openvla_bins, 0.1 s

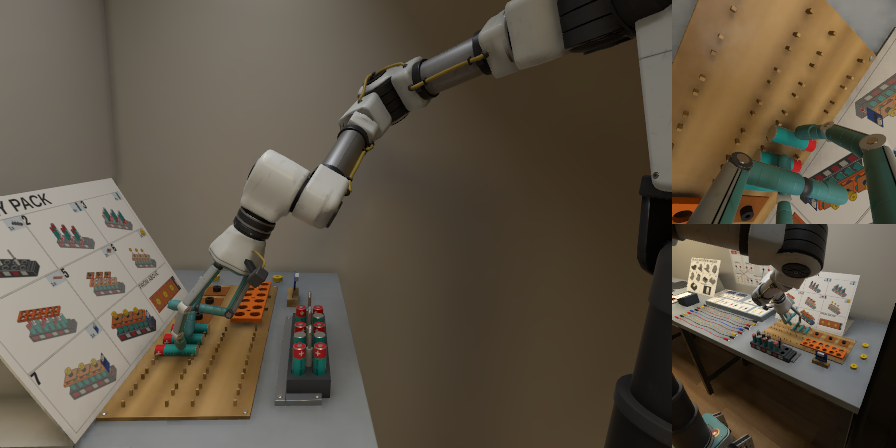R -232 186 592, -49 86 15, -87 -47 -17, 49, tips 0 53 154, 18 10 200, -17 10 199. Base. Camera 351, 5 -98 -21

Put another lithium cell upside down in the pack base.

128 131 129 128 128 128 72 128 128 128 128 128 128 128 128 128 128 128 128
